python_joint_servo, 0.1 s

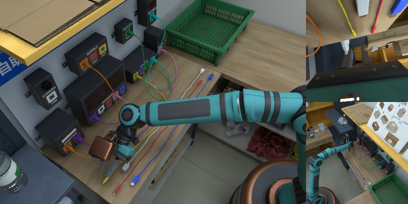R joints -14 21 92 61 58 -97, 854 361 68, 14 79 -59, -98 18 0, 25. Camera 551 615 906, 26 -57 -78, -91 -42 0
arm.servo_j([-0.237, 0.371, 1.602, 1.059, 1.011, -1.688])
arm.gripper.move(0.025)

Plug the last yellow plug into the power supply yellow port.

arm.servo_j([-0.237, 0.372, 1.605, 1.060, 1.009, -1.692])
